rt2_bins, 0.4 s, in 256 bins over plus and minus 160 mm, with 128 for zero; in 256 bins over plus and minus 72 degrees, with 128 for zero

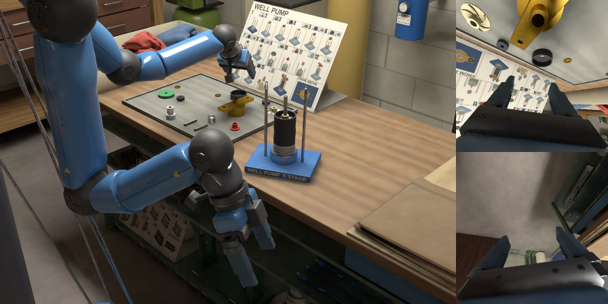R 293 -495 134, 24 -27 -93, 75 66 0, 94. L 728 357 117, 50 45 -74, -67 74 0, 70. Base. Camera -105 -1170 794, 40 78 -49, 89 -46 -2

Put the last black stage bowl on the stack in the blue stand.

0 128 128 128 128 128 128 0 136 155 105 127 128 128 65 128 128 128
